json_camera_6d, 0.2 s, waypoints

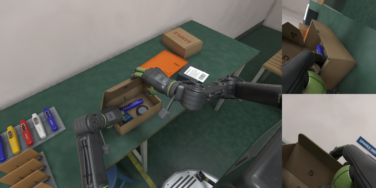R -1 -35 635, -45 15 88, -58 -80 -16, 65, tips 15 9 124, 24 90 125, 7 88 126, -10 40 66, -21 39 60. L -128 128 746, -21 30 93, -83 44 -33, 44, tips 15 -17 124, 24 -76 125, 6 -76 125, -10 -40 65, -21 -39 59. Base. Camera 1445, -3 -64 -77
{"right": {"position": [-0.001, -0.035, 0.635], "rotation": [-0.679, 0.583, -0.445, -0.579, -0.799, -0.163], "gripper": 0.065, "thumb": [0.015, 0.009, 0.124], "index": [0.024, 0.090, 0.125], "middle": [0.007, 0.088, 0.126], "ring": [-0.010, 0.040, 0.066], "little": [-0.021, 0.039, 0.060]}, "left": {"position": [-0.128, 0.128, 0.746], "rotation": [0.512, 0.845, -0.152, -0.832, 0.444, -0.334], "gripper": 0.044, "thumb": [0.015, -0.017, 0.124], "index": [0.024, -0.076, 0.125], "middle": [0.006, -0.076, 0.125], "ring": [-0.010, -0.040, 0.065], "little": [-0.021, -0.039, 0.059]}, "base": [0.000, 0.000, 0.000]}

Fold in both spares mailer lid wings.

{"right": {"position": [-0.002, -0.013, 0.665], "rotation": [-0.678, 0.587, -0.443, -0.589, -0.794, -0.152], "gripper": 0.059, "thumb": [0.015, 0.009, 0.124], "index": [0.024, 0.083, 0.125], "middle": [0.006, 0.084, 0.126], "ring": [-0.010, 0.041, 0.066], "little": [-0.021, 0.039, 0.060]}, "left": {"position": [-0.128, 0.137, 0.754], "rotation": [0.518, 0.837, -0.178, -0.830, 0.441, -0.342], "gripper": 0.044, "thumb": [0.015, -0.017, 0.124], "index": [0.024, -0.077, 0.125], "middle": [0.006, -0.076, 0.125], "ring": [-0.009, -0.040, 0.072], "little": [-0.021, -0.039, 0.059]}, "base": [0.000, 0.000, 0.000]}
